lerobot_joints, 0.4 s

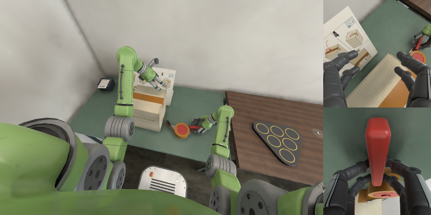R joints 10 -2 38 61 79 -136 -146, 482 -156 28, -10 47 -88, -98 -21 -1, 16, tips 18 -16 146, 18 16 146, -18 15 146, -18 -17 146. L joints 7 -1 80 50 79 -133 95, 602 142 315, 37 -44 -82, -77 -64 0, 76, tips 18 46 147, 18 -46 146, -18 -45 146, -18 46 147. Torso joints 663. Base. Head 12 55. Camera 104 15 778, 56 12 -82, 21 -98 0
{"right_j1.pos": 10.2, "right_j2.pos": -1.6, "right_j3.pos": 37.9, "right_j4.pos": 61.1, "right_j5.pos": 78.8, "right_j6.pos": -135.9, "right_j7.pos": -145.6, "right_grip.pos": 13, "right_thumb_x.pos": 18.3, "right_thumb_y.pos": -15.6, "right_thumb_z.pos": 145.7, "right_index_x.pos": 18.4, "right_index_y.pos": 16.4, "right_index_z.pos": 145.6, "right_middle_x.pos": -18.4, "right_middle_y.pos": 15.3, "right_middle_z.pos": 146.1, "right_ring_x.pos": -18.4, "right_ring_y.pos": -16.7, "right_ring_z.pos": 146.3, "left_j1.pos": 7.4, "left_j2.pos": -1.5, "left_j3.pos": 79.9, "left_j4.pos": 49.7, "left_j5.pos": 78.8, "left_j6.pos": -132.6, "left_j7.pos": 95.2, "left_grip.pos": 61, "left_thumb_x.pos": 18.0, "left_thumb_y.pos": 46.3, "left_thumb_z.pos": 147.0, "left_index_x.pos": 18.4, "left_index_y.pos": -46.2, "left_index_z.pos": 146.3, "left_middle_x.pos": -18.4, "left_middle_y.pos": -45.5, "left_middle_z.pos": 146.2, "left_ring_x.pos": -18.4, "left_ring_y.pos": 46.5, "left_ring_z.pos": 146.6, "t1.pos": 662.6, "forward.pos": 0.0, "left.pos": 0.0, "turn_left.pos": 0.0, "pan.pos": 12.1, "tilt.pos": 55.1}

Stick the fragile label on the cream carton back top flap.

{"right_j1.pos": 10.2, "right_j2.pos": -1.5, "right_j3.pos": 38.0, "right_j4.pos": 60.8, "right_j5.pos": 79.1, "right_j6.pos": -136.0, "right_j7.pos": -145.3, "right_grip.pos": 26, "right_thumb_x.pos": 18.5, "right_thumb_y.pos": -26.9, "right_thumb_z.pos": 146.0, "right_index_x.pos": 18.4, "right_index_y.pos": 27.8, "right_index_z.pos": 146.0, "right_middle_x.pos": -18.4, "right_middle_y.pos": 27.6, "right_middle_z.pos": 146.5, "right_ring_x.pos": -18.4, "right_ring_y.pos": -28.1, "right_ring_z.pos": 146.7, "left_j1.pos": 7.4, "left_j2.pos": -1.5, "left_j3.pos": 79.9, "left_j4.pos": 49.7, "left_j5.pos": 78.8, "left_j6.pos": -132.6, "left_j7.pos": 95.2, "left_grip.pos": 61, "left_thumb_x.pos": 18.0, "left_thumb_y.pos": 46.1, "left_thumb_z.pos": 147.0, "left_index_x.pos": 18.4, "left_index_y.pos": -46.5, "left_index_z.pos": 146.2, "left_middle_x.pos": -18.4, "left_middle_y.pos": -45.8, "left_middle_z.pos": 146.2, "left_ring_x.pos": -18.4, "left_ring_y.pos": 46.4, "left_ring_z.pos": 146.6, "t1.pos": 662.6, "forward.pos": 0.0, "left.pos": -0.1, "turn_left.pos": 0.0, "pan.pos": 12.1, "tilt.pos": 55.1}
